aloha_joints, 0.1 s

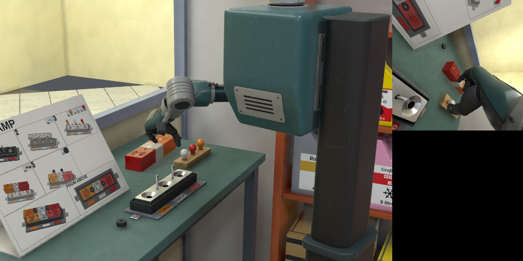R joints 42 42 -61 109 10 -84 33, 555 -194 117, 10 -52 -85, 97 22 -2, 41, tips 15 8 124, 15 85 126, 6 43 74, -10 40 66, -21 39 59. Torso joints 777. Base. Camera -497 904 636, 62 -73 -30, -76 -65 0
[0.727, 0.742, -1.073, 1.896, 0.175, -1.472, 0.575, 0.43, 0.015, 0.008, 0.124, 0.015, 0.085, 0.126, 0.006, 0.043, 0.074, -0.010, 0.040, 0.066, -0.021, 0.039, 0.059, 0.777, 0.000, 0.000, 0.000]

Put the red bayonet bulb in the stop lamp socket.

[0.727, 0.739, -1.075, 1.904, 0.171, -1.482, 0.578, 0.44, 0.015, 0.008, 0.124, 0.015, 0.086, 0.125, 0.006, 0.043, 0.074, -0.010, 0.040, 0.065, -0.021, 0.040, 0.059, 0.777, 0.025, -0.032, 0.002]
